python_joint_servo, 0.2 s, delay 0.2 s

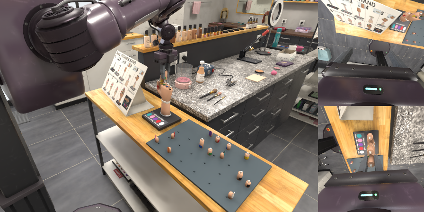R joints 107 -1 -120 61 -71 29 68, 579 -9 1090, 0 0 -100, 99 -11 0, 18. L joints 154 40 -136 108 -79 43 143, 443 246 1278, 0 0 -100, 0 -100 0, 110. Torso joints 858. Base. Camera -78 -618 1437, 61 61 -51, 71 -71 1
right.servo_j([1.867, -0.018, -2.095, 1.062, -1.247, 0.509, 1.192])
right.gripper.move(0.018)
left.servo_j([2.694, 0.696, -2.374, 1.893, -1.384, 0.752, 2.496])
left.gripper.move(0.110)
torso.move(0.858)
base.move(0.000, 0.000, 0.000)

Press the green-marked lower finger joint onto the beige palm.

right.servo_j([1.833, -0.022, -2.102, 1.051, -1.225, 0.486, 1.193])
right.gripper.move(0.000)
left.servo_j([2.693, 0.695, -2.374, 1.893, -1.384, 0.752, 2.497])
